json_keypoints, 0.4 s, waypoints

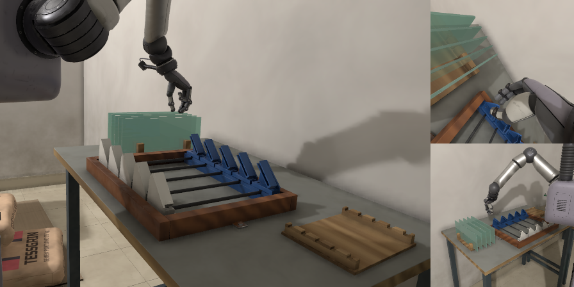R 515 -59 964, -18 -9 -98, 90 -41 -13, 14, tips 13 26 104, 20 53 105, 5 53 105, -8 34 56. Base. Camera -372 -753 1113, 83 51 -22, 54 -84 7
{"arm": {"points": [536.2, -47.6, 1081.2, 499.1, -51.8, 965.8, 530.0, -66.0, 961.5], "thumb": [12.5, 25.9, 104.4], "index": [19.9, 52.6, 105.3], "middle": [5.2, 52.9, 105.5], "ring": [-8.3, 33.9, 55.6]}, "base": [0.0, 0.0, 0.000]}

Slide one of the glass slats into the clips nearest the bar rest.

{"arm": {"points": [557.3, 21.7, 1085.4, 524.4, 4.9, 969.9, 558.2, 8.5, 964.9], "thumb": [12.7, 26.6, 104.5], "index": [19.9, 52.7, 105.3], "middle": [5.7, 52.7, 105.2], "ring": [-8.3, 33.7, 56.2]}, "base": [0.1, 0.1, 0.000]}
